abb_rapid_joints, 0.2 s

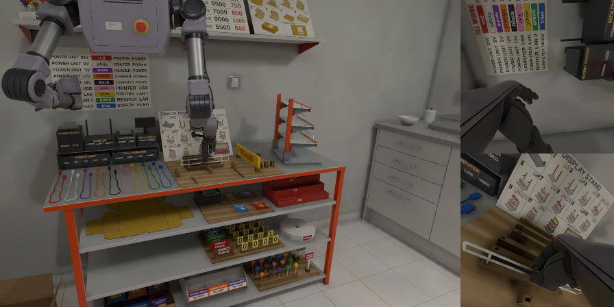R joints -24 3 95 4 -38 -2, 299 -289 62, -7 -1 -100, 100 3 -7, 0, tips 15 42 124, 21 53 125, 5 53 125, -11 40 66, -27 37 60. L joints -48 11 128 -70 -54 31, 235 435 354, 5 86 -51, -98 -6 -21, 96, tips 15 12 123, 26 -105 124, 5 -106 125, -16 -106 122, -40 -102 103. Torso joints 717. Base. Camera -1200 -199 555, 95 -14 -29, -14 -99 2
T_ROB_R: MoveAbsJ [-24.4,3.3,95.5,4.2,-37.8,-2.2], vmax, fine, tool0;
T_ROB_R: g_MoveTo 0.0;
T_ROB_R: Set_thumb [15.0,41.5,124.5];
T_ROB_R: Set_index [20.9,52.8,125.2];
T_ROB_R: Set_middle [5.0,53.1,124.9];
T_ROB_R: Set_ring [-11.3,40.0,66.2];
T_ROB_R: Set_little [-27.0,37.5,59.9];
T_ROB_L: MoveAbsJ [-47.8,11.1,127.9,-69.7,-54.4,31.1], vmax, fine, tool0;
T_ROB_L: g_MoveTo 96.0;
T_ROB_L: Set_thumb [15.1,12.0,123.1];
T_ROB_L: Set_index [25.9,-105.4,124.4];
T_ROB_L: Set_middle [5.0,-106.2,125.3];
T_ROB_L: Set_ring [-16.1,-106.3,121.7];
T_ROB_L: Set_little [-39.7,-102.0,103.2];
Set_torso [716.5];
Set_base [0.0,0.0,0.0];

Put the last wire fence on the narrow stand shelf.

T_ROB_R: Set_thumb [14.9,46.4,122.5];
T_ROB_R: Set_index [20.9,49.6,124.6];
T_ROB_R: Set_middle [5.0,52.3,124.0];
T_ROB_R: Set_ring [-11.3,40.0,63.8];
T_ROB_R: Set_little [-27.0,37.5,57.5];
T_ROB_L: MoveAbsJ [-47.9,11.1,127.8,-69.8,-54.4,31.2], vmax, fine, tool0;
Set_base [0.1,-0.2,0.0];
